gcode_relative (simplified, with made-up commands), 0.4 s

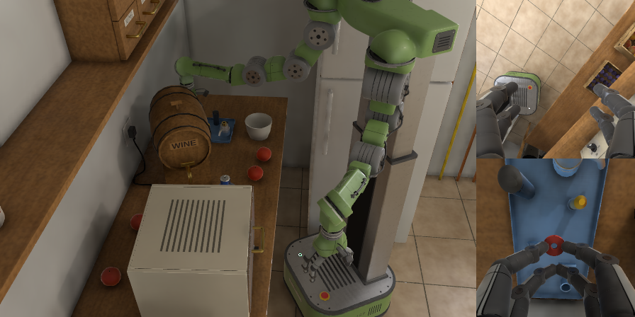R 518 -531 82, -1 0 -100, 41 91 0, 17, tips 19 -17 146, 18 16 146, -18 6 146, -18 -5 146. L 372 446 132, 0 0 -100, 100 9 0, 106, tips 18 61 147, 18 -61 147, -18 -61 147, -18 60 146. Base. Camera 871 1171 1286, -24 -72 -65, -94 35 -4

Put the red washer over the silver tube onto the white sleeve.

T1 G91 G1 X-1.9 Y2.0 Z9.2 A0.0 B0.0 C0.0 S2.1
T1 M100 (thumb) 0.0 1.0 -1.0
T1 M100 (index) 0.0 -1.0 -1.0
T1 M100 (middle) 0.0 -1.0 -1.0
T1 M100 (ring) 0.0 1.1 -1.0
T2 G91 G1 X0.0 Y0.0 Z0.0 A0.0 B0.0 C0.0 S105.8
